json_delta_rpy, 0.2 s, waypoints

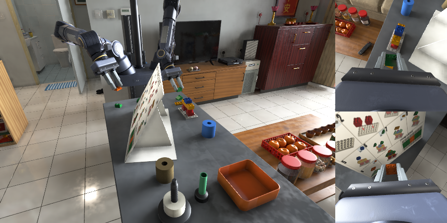R 622 -287 201, 45 32 -83, 59 -81 1, 31. L 544 66 105, 71 11 -70, 16 -99 0, 30. Base. Camera 1443 -394 483, -81 35 -47, 40 91 -2

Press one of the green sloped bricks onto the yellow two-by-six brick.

{"right": {"grip": 0.00}, "left": {"position": {"x": 14.4, "y": 1.0, "z": 1.3}, "rotation": {"roll": 0.1, "pitch": 0.1, "yaw": -9.3}, "grip": 0.00}}
